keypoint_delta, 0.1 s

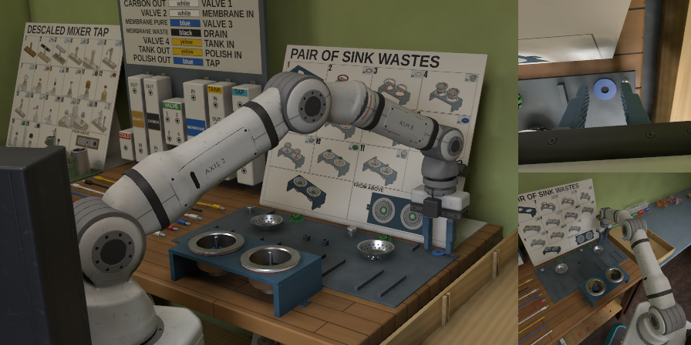R 348 599 1373, 0 100 0, 77 0 -63, 38. Camera 618, -1 29 96, 100 5 0

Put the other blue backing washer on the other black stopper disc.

R500506499501501501501501501
